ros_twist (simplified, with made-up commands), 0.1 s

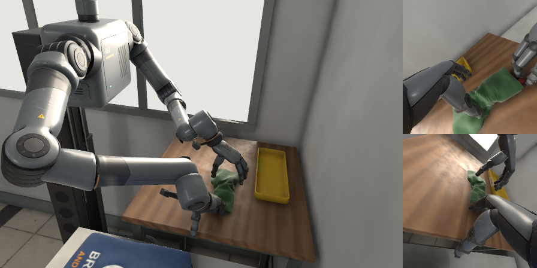R 469 -265 17, 0 0 -100, 41 91 0, 96, tips 17 -13 122, 29 102 125, 6 107 125, -18 107 121. L 537 -93 67, 2 0 -100, -99 16 -2, 85, tips 16 4 124, 28 -98 125, 6 -98 125, -17 -98 121. Base. Camera 495 -880 651, -7 88 -47, 99 10 5

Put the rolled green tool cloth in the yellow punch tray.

right_twist: {linear: {x: 0.000, y: 0.000, z: 0.000}, angular: {x: 0.00, y: 0.00, z: 0.00}}
right_gripper: {position: 0.096}
right_thumb: {thumb_x: 0.000, thumb_y: 0.000, thumb_z: 0.000}
right_index: {index_x: 0.000, index_y: 0.000, index_z: 0.000}
right_middle: {middle_x: 0.000, middle_y: 0.000, middle_z: 0.000}
right_ring: {ring_x: 0.000, ring_y: 0.000, ring_z: 0.000}
left_twist: {linear: {x: 0.010, y: 0.055, z: 0.018}, angular: {x: -0.07, y: 0.11, z: -0.09}}
left_gripper: {position: 0.085}
left_thumb: {thumb_x: 0.000, thumb_y: 0.000, thumb_z: 0.000}
left_index: {index_x: 0.000, index_y: 0.000, index_z: 0.000}
left_middle: {middle_x: 0.000, middle_y: 0.000, middle_z: 0.000}
left_ring: {ring_x: 0.000, ring_y: 0.000, ring_z: 0.000}
cmd_vel: {linear: {x: 0.000, y: 0.000}, angular: {z: 0.00}}
